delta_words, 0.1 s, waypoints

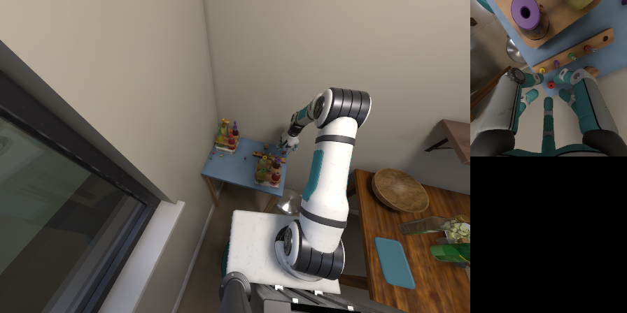R 315 809 593, -4 100 1, 12 -1 99, 38, tips 0 -27 146, 25 -8 146, 16 22 146, -16 22 146, -26 -8 146. Base. Camera 945, 0 83 55, 100 0 0

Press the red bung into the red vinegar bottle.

R right 20 down 39 away 33 ccw 4 tipright 2 close 1t500500500i500501500m500500500r500500500l500500500 B500499500
